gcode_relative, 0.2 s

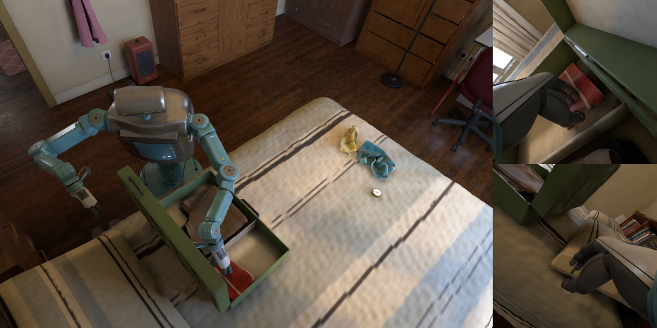R 570 -186 127, 10 10 -99, 70 70 14, 33, tips 15 22 125, 21 71 126, 4 71 126. L 768 381 44, -6 -6 -100, -71 -70 9, 28, tips 14 -31 124, 21 -74 125, 4 -75 125. Base. Camera 1248 402 1409, -61 5 -79, -1 100 7

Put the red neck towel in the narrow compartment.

T1 G91 G1 X0.0 Y0.0 Z0.0 A0.0 B0.0 C0.0 S33.6
T2 G91 G1 X0.4 Y1.0 Z11.1 A0.3 B-0.3 C0.0 S30.5
T2 M100 (thumb) 0.5 4.1 0.0
T2 M100 (index) 0.0 3.4 0.0
T2 M100 (middle) 0.0 3.7 -0.1
